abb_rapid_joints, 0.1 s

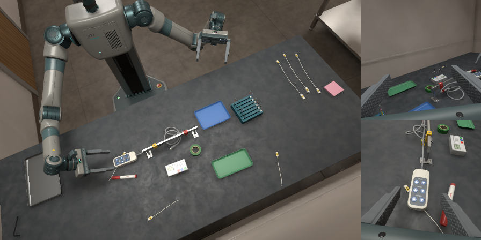R joints 63 24 -34 59 -90 95 -68, 752 -150 92, -3 73 -68, 100 5 0, 86. L joints 1 40 57 126 -85 75 -16, 482 500 298, 90 -44 -7, -44 -90 5, 128. Torso joints 672. Base. Camera 1170 225 1194, -42 3 -90, 28 95 -10
T_ROB_R: MoveAbsJ [62.9,24.1,-34.0,59.5,-90.1,95.0,-68.1], vmax, fine, tool0;
T_ROB_R: g_MoveTo 85.6;
T_ROB_L: MoveAbsJ [1.2,39.9,56.9,126.0,-85.2,75.2,-16.2], vmax, fine, tool0;
T_ROB_L: g_MoveTo 128.0;
Set_torso [672.1];
Set_base [0.0,0.0,0.0];

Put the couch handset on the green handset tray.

T_ROB_R: MoveAbsJ [60.8,23.0,-33.1,59.6,-92.0,94.1,-68.9], vmax, fine, tool0;
T_ROB_L: MoveAbsJ [1.1,39.7,56.9,126.0,-85.3,75.3,-16.4], vmax, fine, tool0;
Set_torso [673.4];
